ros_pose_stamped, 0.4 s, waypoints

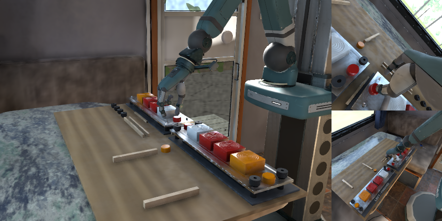R 540 53 395, 0 0 -100, 100 8 0, 19, tips 15 23 124, 15 71 126, 6 43 74. Base. Camera 941 862 681, -41 -86 -30, -90 43 0
pose: {position: {x: 0.5405, y: 0.0535, z: 0.3950}, orientation: {x: -0.679, y: -0.734, z: 0.001, w: 0.001}}
gripper: {position: 0.0186}
thumb: {thumb_x: 0.0149, thumb_y: 0.0235, thumb_z: 0.1242}
index: {index_x: 0.0152, index_y: 0.0709, index_z: 0.1257}
middle: {middle_x: 0.0065, middle_y: 0.0433, middle_z: 0.0736}
base: {forward: 0.0000, left: 0.0000, turn_left: 0.000}

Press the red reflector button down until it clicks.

pose: {position: {x: 0.5449, y: 0.0536, z: 0.3830}, orientation: {x: -0.679, y: -0.734, z: 0.001, w: -0.001}}
gripper: {position: 0.0190}
thumb: {thumb_x: 0.0151, thumb_y: 0.0239, thumb_z: 0.1242}
index: {index_x: 0.0151, index_y: 0.0707, index_z: 0.1256}
middle: {middle_x: 0.0064, middle_y: 0.0431, middle_z: 0.0734}
base: {forward: 0.0001, left: 0.0000, turn_left: -0.001}
